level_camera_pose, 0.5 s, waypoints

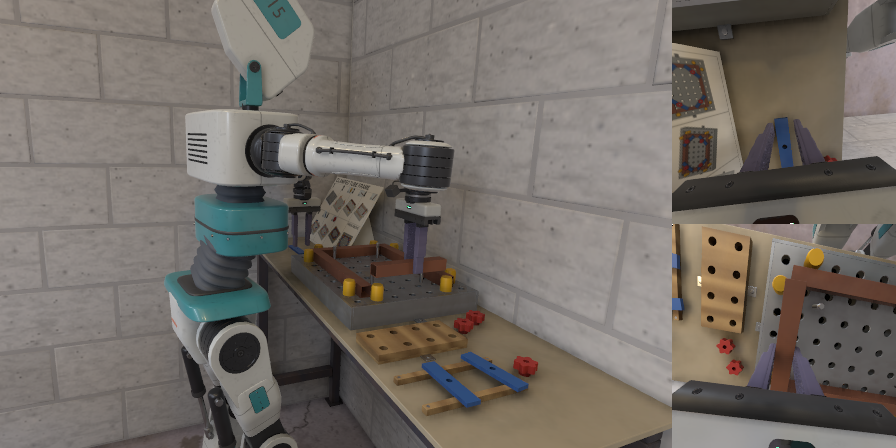R 205 306 1034, 0 100 -1, -42 1 91, 30. L -116 378 1537, 0 100 0, -90 0 -44, 37. Base. Camera 424, 1 19 98, 100 -3 0
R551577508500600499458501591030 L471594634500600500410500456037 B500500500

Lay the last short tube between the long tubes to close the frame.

R550577509500600500461500592000
